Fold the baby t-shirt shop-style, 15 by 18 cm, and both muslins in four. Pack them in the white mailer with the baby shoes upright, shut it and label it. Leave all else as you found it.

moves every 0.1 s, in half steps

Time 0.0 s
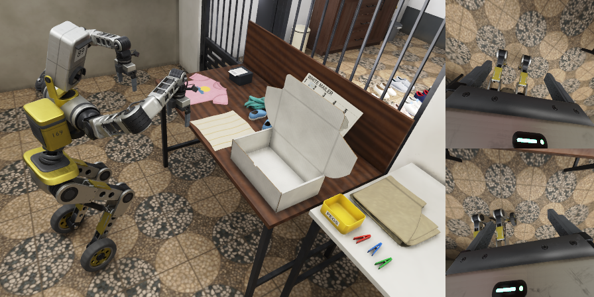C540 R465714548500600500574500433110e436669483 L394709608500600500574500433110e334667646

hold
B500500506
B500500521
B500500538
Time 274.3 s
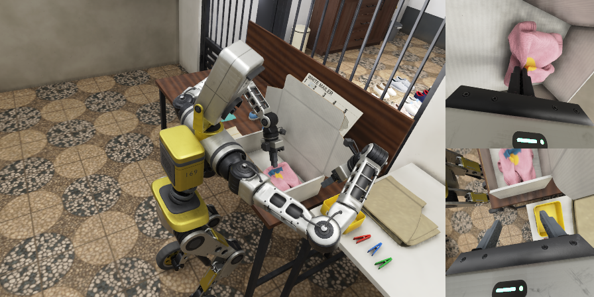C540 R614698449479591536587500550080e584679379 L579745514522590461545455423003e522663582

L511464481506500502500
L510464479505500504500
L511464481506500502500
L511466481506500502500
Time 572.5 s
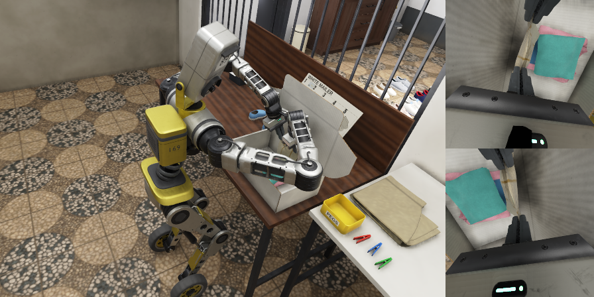C540 R598720514526594524580465549003e581672429 L585720535541591496420534451003e519657594

R478530483495502506500e498508493 L475532489498500509500
R473530482495500509500e497506492 L471532488498500509500
R474530481495500509500e495504490 L471532485496498507500
R473528482493500508500e497510492 L471530485495498509500e503508500
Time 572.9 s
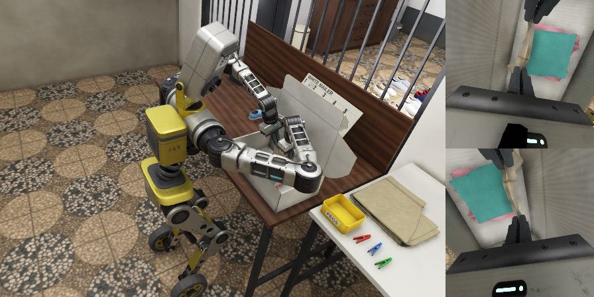C540 R592727511520596521582472550003e580673427 L579727532537593493418529450003e519660594

R473528482493500508500 L472528486496500510500
R474528481493502508500 L471530485496500510500
R474530481495502509500 L469534484496500510500
R473530482496500507500 L469532487496500507500
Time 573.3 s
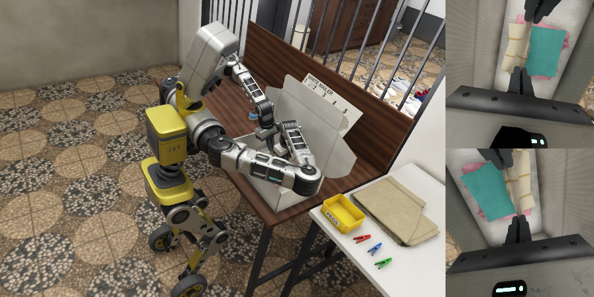C540 R586732507514597517584479550003e580675426 L574732528530595490417521449003e520663593

R473532482495500506500 L469532487496500507500
R473532482493500508500 L471534485496500510500
R472532481495500509500 L471534485496500510500
R473532479495500509500 L471534485495500509500
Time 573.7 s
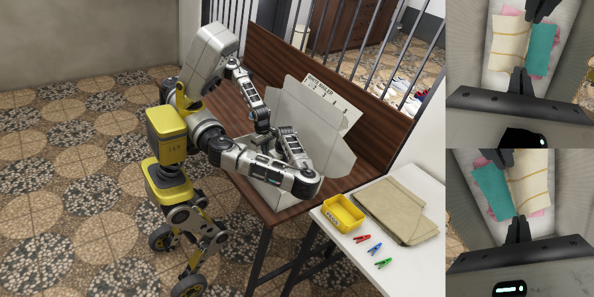C540 R580739504509599514584485552003e579678424 L568739525525596486416515448003e521667593

R474532481493502508500 L471532485496500507500
R478530483493502508500 L474530488498500509500
R481526486493500508500 L477528490496500510500
R482524487495500509500 L478526492496500510500
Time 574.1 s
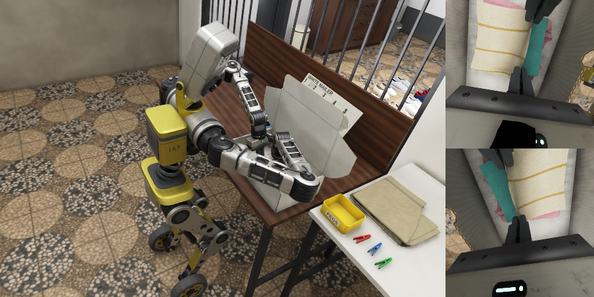C540 R575744501504599511585491551003e579680424 L563744522520597484415509448003e522671593

R485522490495500509500 L480524493496500507500e503510497
R492514491 L488516495498500506500
R497506495
hold
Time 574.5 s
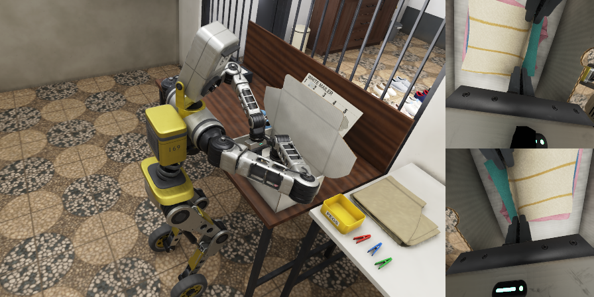C540 R573748499499600508585496552003e578681424 L560748520516597481415504448003e522672593

hold
R498502496497500503510 L494504500499500504510
R494500495495500506517 L491504498496500507517
R494500495493500508500 L490502496496500507500
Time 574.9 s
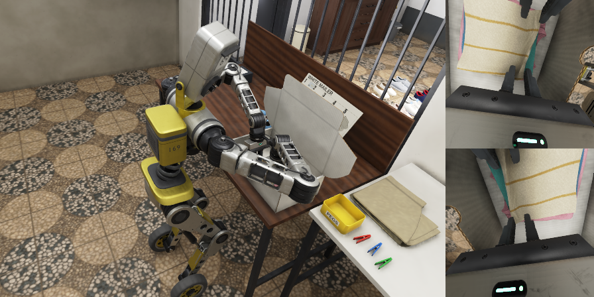C540 R572748498496600506585500552020e579681424 L559748520513597479415500448020e522673593

R493500496495500509500 L491500495496502507500
R490502494494500510500 L488502492494502510500
R485504493492500512500 L487504491491500513500
R485506493491500513500e506494511 L485504490493500515500
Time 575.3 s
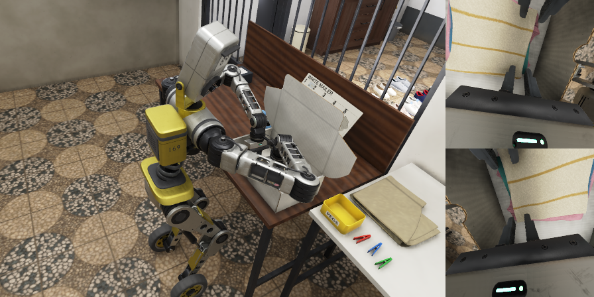C540 R570748497489599502585508552020e579681425 L557749519506597475415491448020e522676594

R485506493491500513500 L487504491493500515500
R488506492492500512500 L488508492492500512500
R490510494494500510500 L488510495494500510500
R491512495494500510500 L491510495495500509500
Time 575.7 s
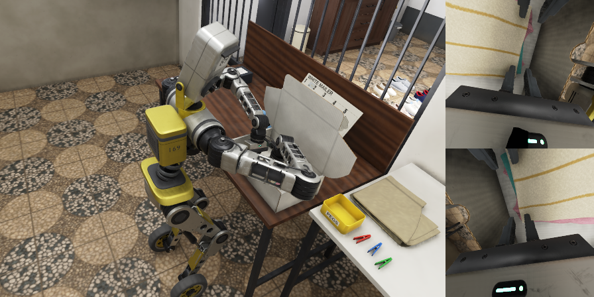C540 R567750495479598495584520551020e580681427 L554750517496595469416480449020e522680594

R491510495495500509500 L493510496495500509500
R495508496496500507500 L494510498496500507500
R500508497 L498508499
R500508500499500502500 L500508500499500502500
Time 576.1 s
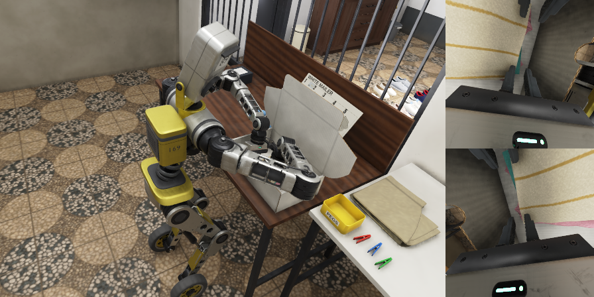C540 R566752495475597493583525550020e581682428 L553752516492594467417475450020e522683594

L500506500499500502503
R503486500501500498500 L503488503501500498500
R507468501503500497504 L505468504502500494500e499470504
R507458501504500495500 L505456507502500494500
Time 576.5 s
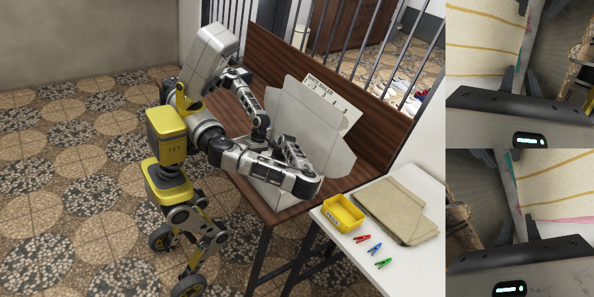C540 R567748495476597494583523550024e581681428 L553748517494594468417477450023e521680595

R507454504504500493516 L505454510502500494518
R513442509505500491500 L507442519505500491500
R518430516506500490517 L508430533506500490516
R522426517508500488500 L508424539508500488500
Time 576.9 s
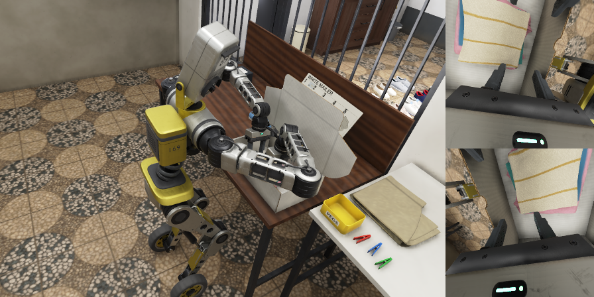C540 R570737497482598498584516551057e580677426 L555737521499596471416484449057e519672598

R521424518506500490516 L508424539508500488517e476444519
R521424518506500490500 L508424539506500490500
R521424518506500487517e500466506 L507424541506500490516
R521424518506500487500e499464507 L507426541508500488500
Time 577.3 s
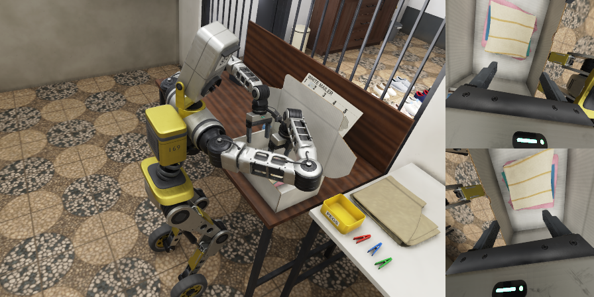C540 R575718501493600503585504552090e580670427 L557718531509597477415495448090e512661603

R521430516506500490500e498466509 L508430536508500488500
R513458509e499482504 L504458522
R505486504501500498500e500494503 L503486508
Re502502501
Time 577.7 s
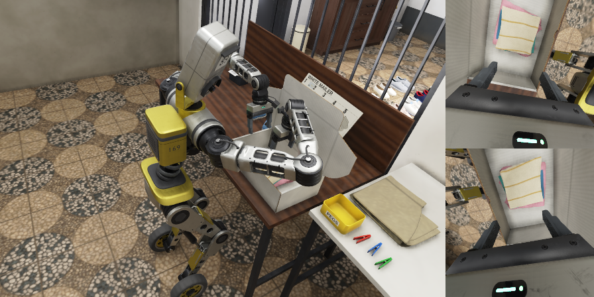C540 R577710503496600506586500552090e579665428 L558710535513597479415500448090e508656605

hold
hold
hold
hold
L491500526502486504500
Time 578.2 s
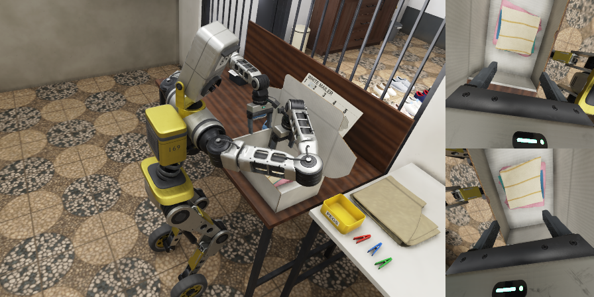C540 R577710503496600506586500552090e580666428 L557710536512597479415500447090e509656605

L481500552503472508497
L479500564504466511500
L479500564504466514500
L479500561504466511500
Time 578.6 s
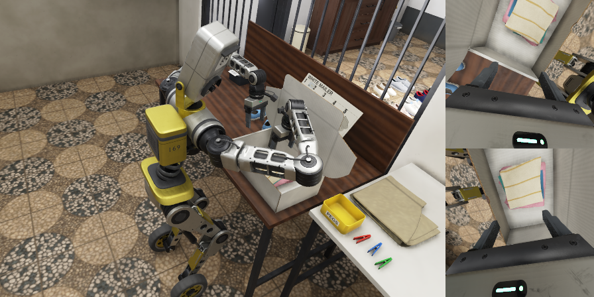C540 R577710503496600506586500552090e580666428 L553710549509598485432495427087e501655611

L479500561504466511497e462492523
L478500563504468511500e465494520
L479500561504468511500e463496521
L479500561504466511500
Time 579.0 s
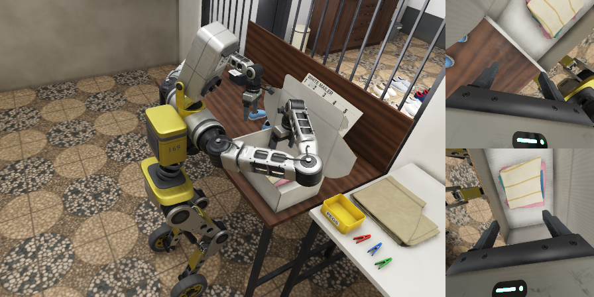C540 R577710503496600506586500552090e580666428 L548710561505599488450492414084e493654617

L479500561505466512496
L479500561505466512500
L482500561504466511500
L498504567503466505500
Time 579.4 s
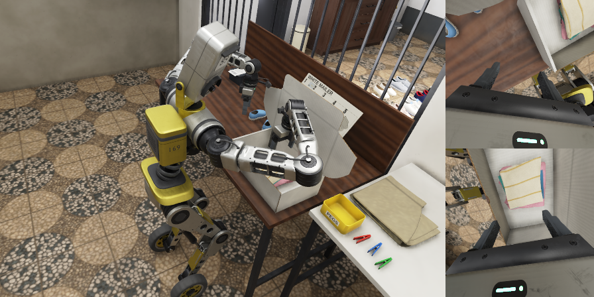C540 R577710503496600506586500552090e580666428 L544710576498600492478491403080e485655621

L517510573504466498500
L524512573505466497500e479504509
L524512573505468497500e485500505
L527510573505466494500
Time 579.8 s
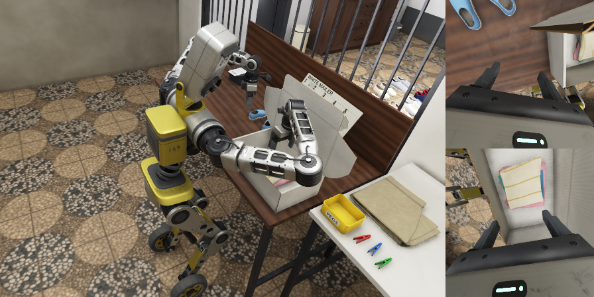C540 R577710503496600506586500552090e580666428 L548713591502600495500495400080e481656623

L527510573505466494500
L525512575505466497500
L524512573505466497500
L524512573505466494500
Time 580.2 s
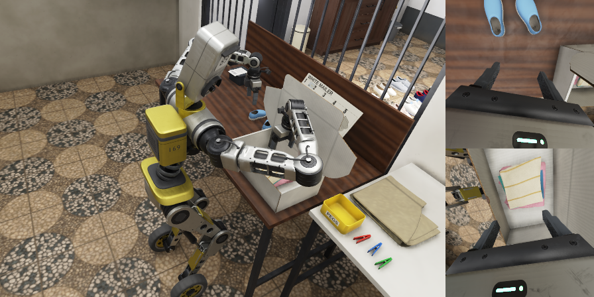C540 R577710503496600506586500552090e580666428 L554715609506600500529498404080e480658624

L524512573505466494500
L524512573505466497500
L523510568505468497500e512498495
L514504542503480497500e508498497
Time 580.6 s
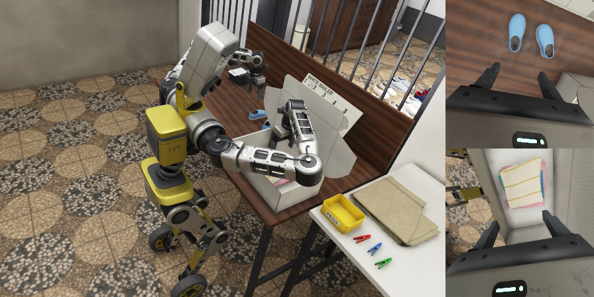C540 R577710503496600506586500552090e580666428 L558718623508600505550500413080e482660623

L504500514
hold
hold
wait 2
L509526511500500503497
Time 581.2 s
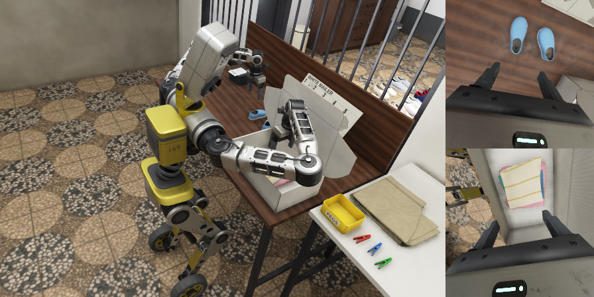C540 R577710503496600506586500552090e580666428 L559718625509599505552500415080e482660623

L516554522498500506500
L520568525495498509497
L520566525495498509500
L519564524496498507497
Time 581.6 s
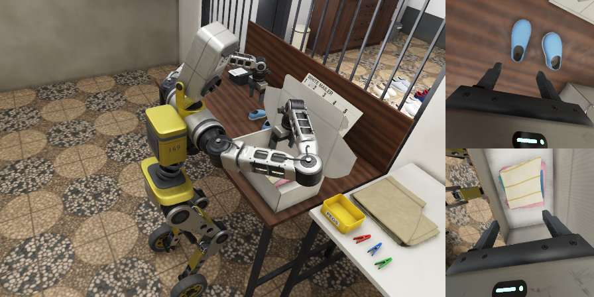C540 R577710503496600506586500552090e580666428 L562729629504600503553500415074e490667622

L517562523495498506500
L512554513497500503497e529526488
L505548504e515518495
L500542500e504516498
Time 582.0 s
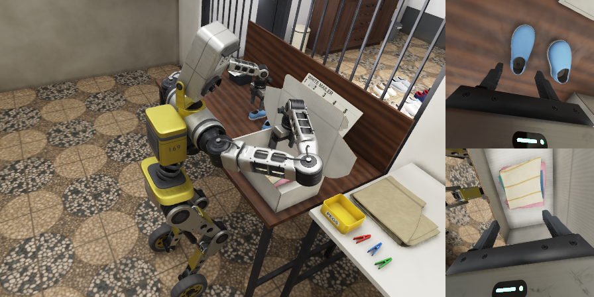C540 R577710503496600506586500552090e580666428 L565743633500600500553500415068e496673619

L499542502
L500542500
L500540500
L500524500
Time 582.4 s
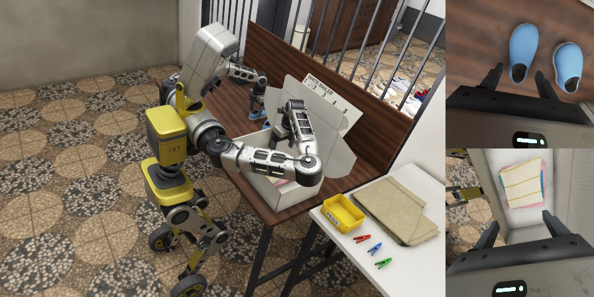C540 R577710503496600506586500552090e580666428 L565752633500600500553500415068e497678619

L500508500
hold
L500500500500500500497
hold
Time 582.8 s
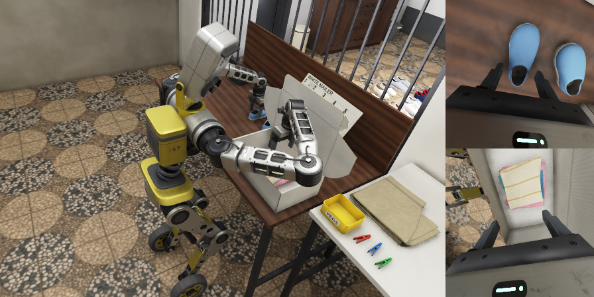C540 R577710503496600506586500552090e580666428 L565753633500600500553500415066e497679619

L500500500500500500497
L500500500500500500497
L500500500500500500497
L500500500500500500497
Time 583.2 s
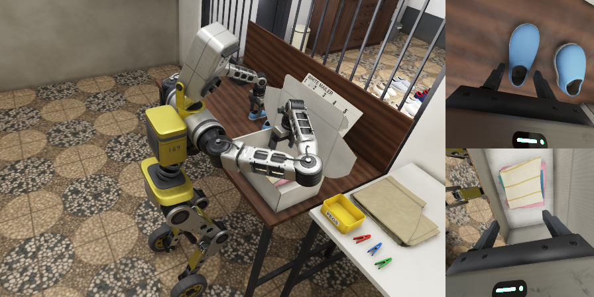C540 R577710503496600506586500552090e580666428 L565753633500600500553500415059e497679619

L500500500500500500497
L500500500500500500497
L500500500500500500497
L500500500500500500497
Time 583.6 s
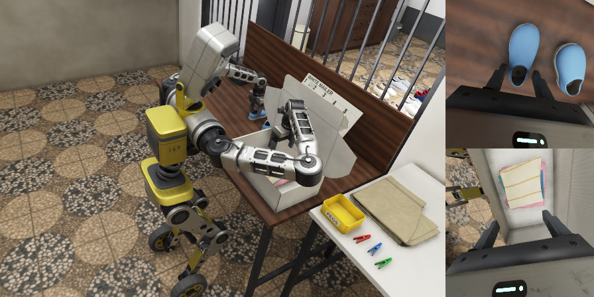C540 R577710503496600506586500552090e580666428 L565753633500600500553500415054e497679619

L500500500500500500497
L500500500500500500497
L500500500500500500497
L500500500500500500497
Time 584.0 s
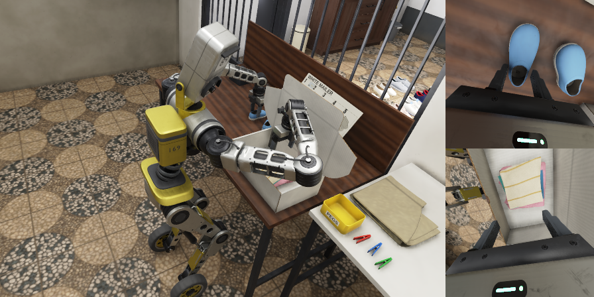C540 R577710503496600506586500552090e580666428 L565753633500600500553500415048e497679619

L500500500500500500497
hold
L500500500500500500497
hold
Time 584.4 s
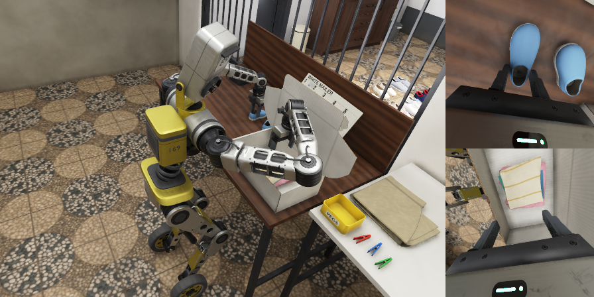C540 R577710503496600506586500552090e580666428 L565753633500600500553500415042e497679619

L500500500500500500497
hold
L500500500500500500497
hold
L500500500500500500497
L500500500500500500497
L500500500500500500497
L500500500500500500497
L500498500
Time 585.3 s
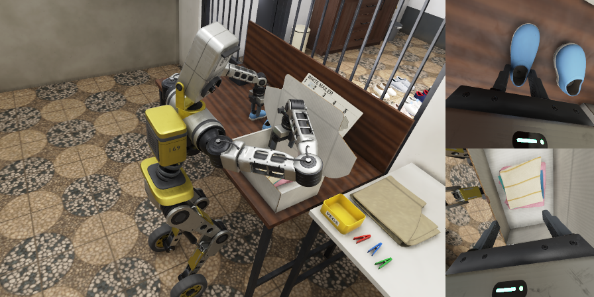C540 R577710503496600506586500552090e580666428 L565753633500600500553500415039e497679619

L500488500500500500497
L500478500
L500474500
L500476500500500500497
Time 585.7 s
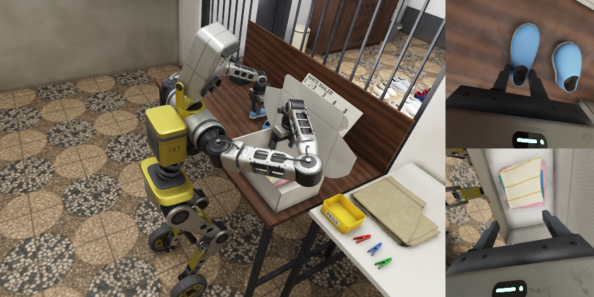C540 R577710503496600506586500552090e580666428 L565750633500600500553500415038e496677619

L500486500
hold
hold
L490466494
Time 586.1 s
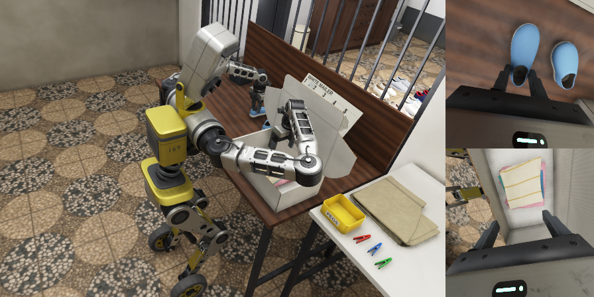C540 R577710503496600506586500552090e580666428 L565748633500600500553500415038e496676619

L481432489e470460514
L476416488e468450512
L473424482
L464444469
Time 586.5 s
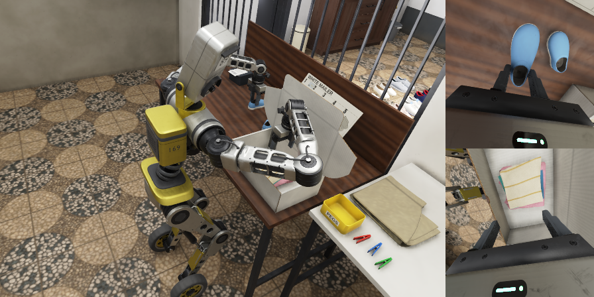C540 R577710503496600506586500552090e580666428 L560732630500600501553500415038e489667622

L453464454
L447474449
L447476449
L448476447e455482509
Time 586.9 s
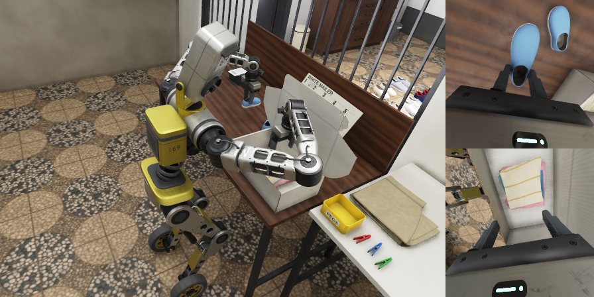C540 R577710503496600506586500552090e580666428 L551726621501600501553500415038e478663625

L448476447e458482506
L446476446e458488506
L446476446e462490504
L448474447
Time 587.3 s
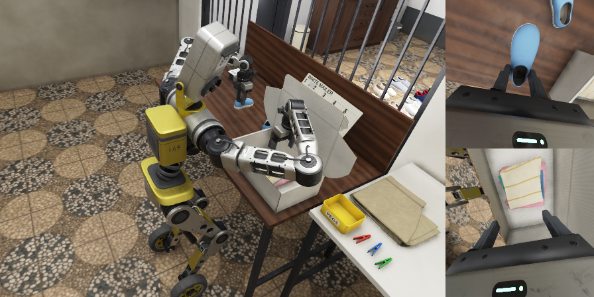C540 R577710503496600506586500552090e580666428 L539720609501600501553500415038e468660627

L452476445
L480486435
L510494421499502502500
L524498415e561474481
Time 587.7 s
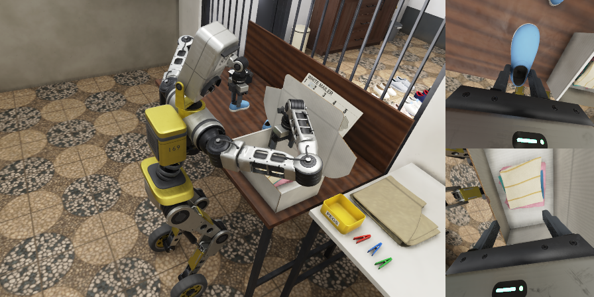C540 R577710503496600506586500552090e580666428 L533716593500600501553500415038e469657626

L524498415499502502500e565474477
L522498413e566476473
L524500415498502499500
L524498415498504499500
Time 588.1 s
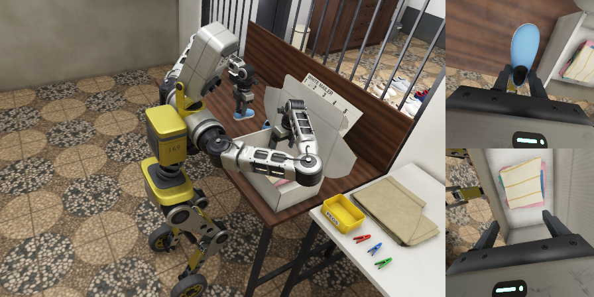C540 R577710503496600506586500552090e580666428 L538716574500600500552500414038e484652620

L525498416
L531504421
L536508428500500500500e566488451
L539508431
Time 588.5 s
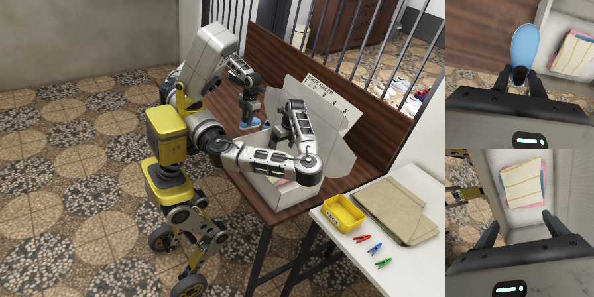C540 R577710503496600506586500552090e580666428 L544717559500600500550500414038e499649610

L539508431
L539510431
L536514434
L523532459
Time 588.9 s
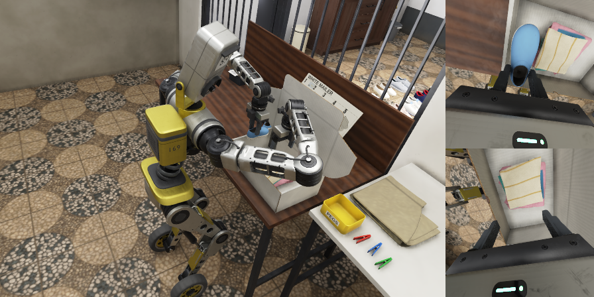C540 R577710503496600506586500552090e580666428 L554719542499600500550501414038e512650598

L509552487e519520487
L503562500e513524498
L500558500e513524498
L498536499
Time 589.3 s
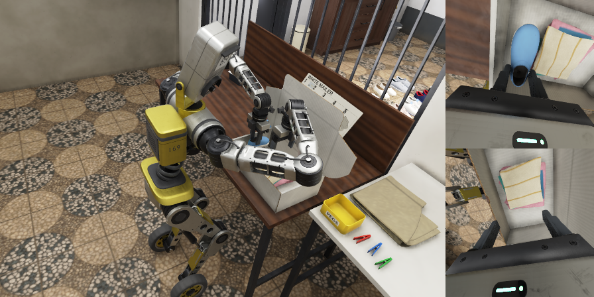C540 R577710503496600506586500552090e580666428 L555731540500600500550500414038e516655596

hold
hold
L502498501
L502502501
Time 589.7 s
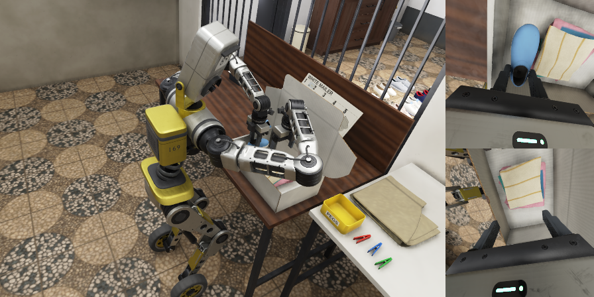C540 R577710503496600506586500552090e580666428 L555733540500600500550500414038e516656596

L501520498
L501540498
L501548498
L501548498
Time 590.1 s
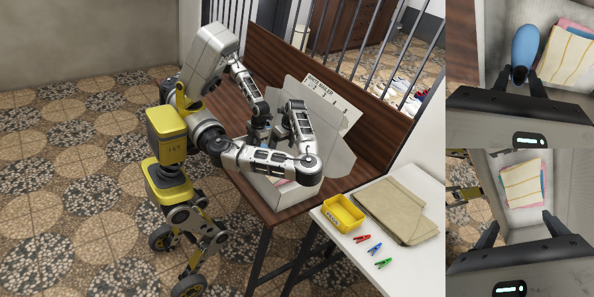C540 R577710503496600506586500552090e580666428 L555740539500600500550500414038e518660596

L500548497
L500548497
L501534498
L500520500
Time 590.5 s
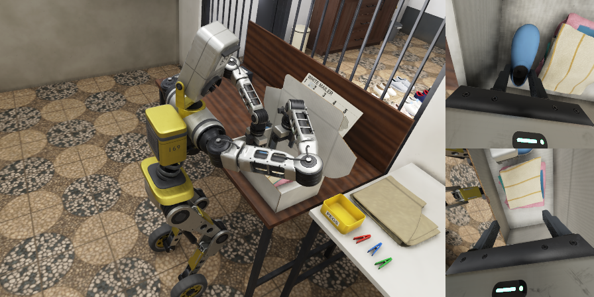C540 R577710503496600506586500552090e580666428 L555750539500600500550500414038e520666595

L500512500
L500510500e502498494
L502506501e502496494
hold
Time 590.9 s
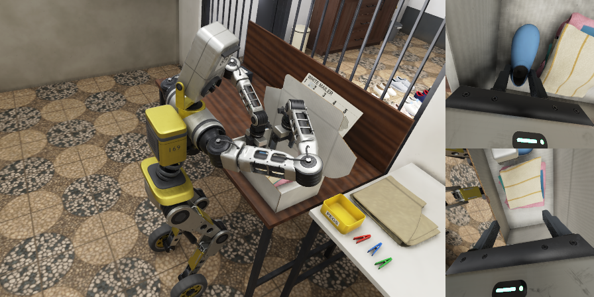C540 R577710503496600506586500552090e580666428 L555752539500600500550500414038e521666594

hold
L498500499500500500512
hold
L500500500
hold
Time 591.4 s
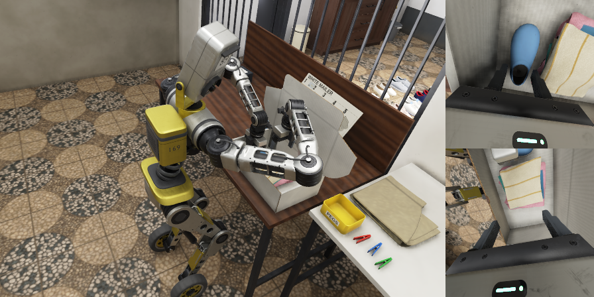C540 R577710503496600506586500552090e580666428 L555752539500600500550500414050e521666594

L500496500
L499472502
L499446502
L500434500
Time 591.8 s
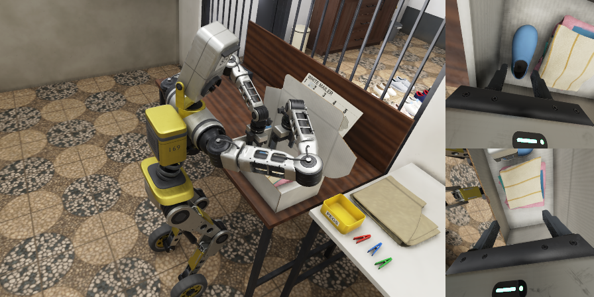C540 R577710503496600506586500552090e580666428 L555744539500600500550500414050e519663595

L500434500
L499434502
L499434502500500500503
L500434500e486462498
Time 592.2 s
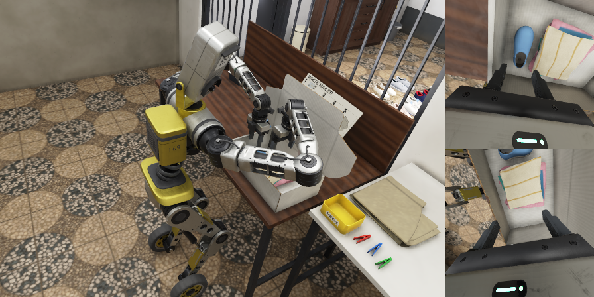C540 R577710503496600506586500552090e580666428 L555731539500600500550500414053e516656597

L500440500
L500462500
hold
hold
hold
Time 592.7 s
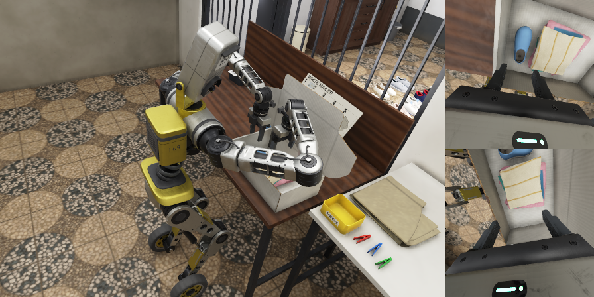C540 R577710503496600506586500552090e580666428 L555723539500600500550500414053e514651596

L493496518500514500500
L487492536500528500503
L485490542500534500500
L484490539500534500503
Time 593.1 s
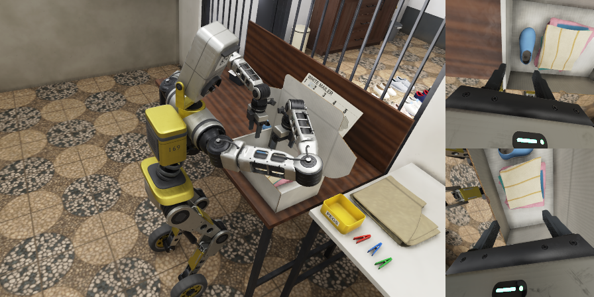C540 R577710503496600506586500552090e580666428 L553722544500600500538500408056e510652602

L484490539500534500500
L484492539500534500500
L484492539502534501500
L484490539502534501503
